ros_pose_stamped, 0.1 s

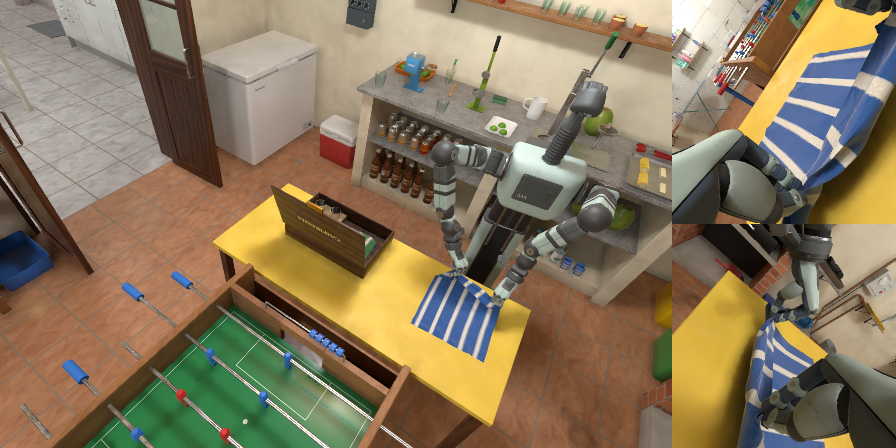R 410 -162 113, 2 -1 -100, 55 84 0, 0, tips 12 31 105, 20 38 104, 4 41 106, -11 38 102. L 444 13 80, 2 1 -100, -96 29 -2, 0, tips 11 -28 105, 15 -39 104, 2 -38 105, -10 -38 102. Base. Camera 1493 -278 1281, -65 -26 -71, -44 89 8
right_pose: {position: {x: 0.4096, y: -0.1620, z: 0.1129}, orientation: {x: 0.286, y: 0.958, z: -0.001, w: 0.009}}
right_gripper: {position: 0.0000}
right_thumb: {thumb_x: 0.0117, thumb_y: 0.0310, thumb_z: 0.1054}
right_index: {index_x: 0.0204, index_y: 0.0376, index_z: 0.1039}
right_middle: {middle_x: 0.0035, middle_y: 0.0412, middle_z: 0.1060}
right_ring: {ring_x: -0.0107, ring_y: 0.0384, ring_z: 0.1024}
left_pose: {position: {x: 0.4444, y: 0.0126, z: 0.0798}, orientation: {x: -0.595, y: 0.804, z: -0.003, w: 0.009}}
left_gripper: {position: 0.0000}
left_thumb: {thumb_x: 0.0111, thumb_y: -0.0276, thumb_z: 0.1046}
left_index: {index_x: 0.0148, index_y: -0.0392, index_z: 0.1043}
left_middle: {middle_x: 0.0023, middle_y: -0.0379, middle_z: 0.1050}
left_ring: {ring_x: -0.0104, ring_y: -0.0384, ring_z: 0.1023}
base: {forward: 0.0000, left: 0.0000, turn_left: 0.000}

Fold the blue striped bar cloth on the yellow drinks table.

right_pose: {position: {x: 0.3747, y: -0.1583, z: 0.0836}, orientation: {x: 0.286, y: 0.958, z: -0.004, w: -0.012}}
right_thumb: {thumb_x: 0.0142, thumb_y: 0.0511, thumb_z: 0.0976}
right_index: {index_x: 0.0168, index_y: 0.0307, index_z: 0.1004}
right_middle: {middle_x: 0.0040, middle_y: 0.0361, middle_z: 0.1034}
right_ring: {ring_x: -0.0107, ring_y: 0.0383, ring_z: 0.1024}
left_pose: {position: {x: 0.4176, y: 0.0155, z: 0.0582}, orientation: {x: -0.595, y: 0.803, z: 0.012, w: -0.004}}
left_thumb: {thumb_x: 0.0139, thumb_y: -0.0449, thumb_z: 0.0990}
left_index: {index_x: 0.0163, index_y: -0.0300, index_z: 0.1004}
left_middle: {middle_x: 0.0036, middle_y: -0.0331, middle_z: 0.1023}
left_ring: {ring_x: -0.0104, ring_y: -0.0391, ring_z: 0.1023}
